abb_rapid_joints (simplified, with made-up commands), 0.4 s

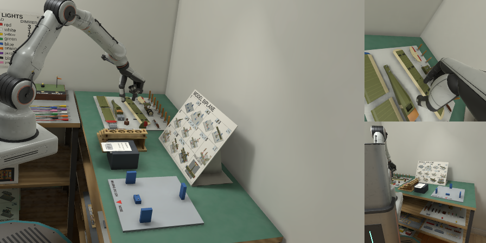R joints -10 29 95 -31 28 24, 744 100 96, -5 -5 -100, 100 -5 -5, 27, tips 21 33 177, 21 101 178, 9 62 105, -14 57 94, -31 55 84. Torso joints 485. Base. Camera -599 -1291 793, 74 56 -38, 64 -75 16
MoveAbsJ [-9.8,29.4,95.0,-30.6,27.7,23.7], v10, fine, tool0;
g_MoveTo 27.2;
Set_thumb [21.4,32.8,176.7];
Set_index [21.3,100.9,178.4];
Set_middle [9.0,61.6,105.1];
Set_ring [-13.7,57.3,93.6];
Set_little [-30.5,55.3,84.2];
Set_torso [484.7];
Set_base [0.0,0.0,0.0];

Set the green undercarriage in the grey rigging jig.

MoveAbsJ [-5.9,33.7,88.8,-1.7,24.2,-19.1], v300, fine, tool0;
g_MoveTo 27.0;
Set_thumb [21.6,32.7,176.7];
Set_index [21.0,100.4,178.4];
Set_middle [8.9,61.8,105.4];
Set_ring [-13.7,57.3,93.2];
Set_little [-30.4,55.5,84.2];
